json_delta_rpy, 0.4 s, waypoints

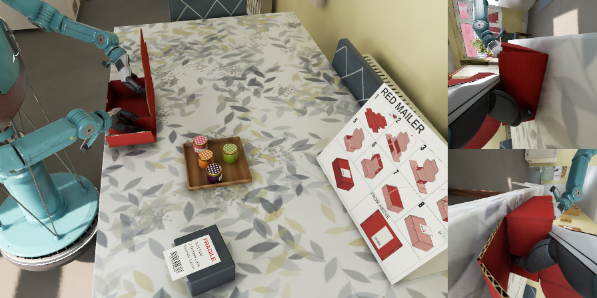R 499 -119 25, 78 3 -63, -3 100 1, 0, tips 15 41 124, 20 53 126, 5 53 125. L 520 99 27, 68 -13 -72, 8 99 -10, 6, tips 20 -36 124, 21 -57 124, 4 -58 124. Base. Camera 636 -1051 831, 11 69 -71, 99 -17 -1

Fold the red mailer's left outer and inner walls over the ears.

{"right": {"position": {"x": 0.0, "y": -0.6, "z": -8.9}, "rotation": {"roll": -0.3, "pitch": -1.0, "yaw": 0.2}, "thumb": {"thumb_x": 2.6, "thumb_y": 20.8, "thumb_z": -8.9}, "index": {"index_x": -0.8, "index_y": -15.7, "index_z": -6.7}, "middle": {"middle_x": 0.2, "middle_y": -5.8, "middle_z": -2.7}}, "left": {"position": {"x": -4.0, "y": -0.7, "z": -16.6}, "rotation": {"roll": 0.0, "pitch": -6.3, "yaw": -1.6}, "grip": 0.01, "thumb": {"thumb_x": -2.4, "thumb_y": -18.7, "thumb_z": -7.2}, "index": {"index_x": -0.7, "index_y": 8.2, "index_z": -3.4}, "middle": {"middle_x": 0.1, "middle_y": 3.3, "middle_z": -1.5}}, "base": {"forward": 0.1, "left": -0.5, "turn_left": 0.0}}
